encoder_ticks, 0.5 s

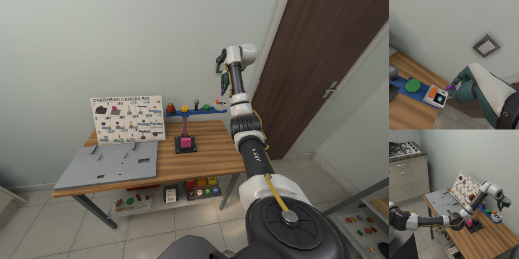R joints 70 50 64 25 -96 3, 512 -658 362, 3 0 -100, 86 -52 3, 0, tips 15 37 124, 16 54 125, 6 45 63, -10 43 56, -22 42 51. Torso joints 295. Base. Head -41 36. Camera 95 -63 645, 56 -53 -64, -66 -75 5
2843,2618,2776,2337,956,2079,0,15,37,124,16,54,125,6,45,63,-10,43,56,-22,42,51,295,0,0,2048,1581,2458

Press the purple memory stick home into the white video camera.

2859,2603,2717,2311,968,2052,0,18,59,115,21,32,115,6,45,63,-10,43,55,-21,42,51,295,0,0,2048,1582,2458
